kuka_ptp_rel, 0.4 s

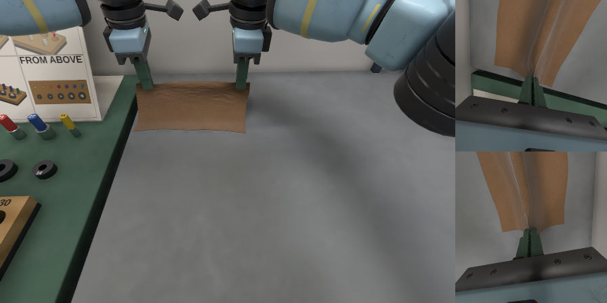R joints 133 1 -90 44 98 -94 -47, 653 -29 72, 1 5 -100, 100 1 1, 2. L joints 138 22 -100 62 103 -92 -44, 649 176 73, 1 0 -100, -99 -12 -1, 2. Torso joints 313. Base. Head 0 50. Camera 220 0 349, 64 0 -77, 0 -100 0

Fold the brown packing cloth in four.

R: PTP_REL {A1 5.19, A2 4.43, A3 0.64, A4 7.64, A5 3.61, A6 -3.48, A7 3.92}
R: GRIP(0.0)
L: PTP_REL {A1 4.66, A2 0.58, A3 2.07, A4 3.77, A5 2.26, A6 -4.26, A7 0.39}
L: GRIP(0.0)
SET_torso({t1 -1.1})
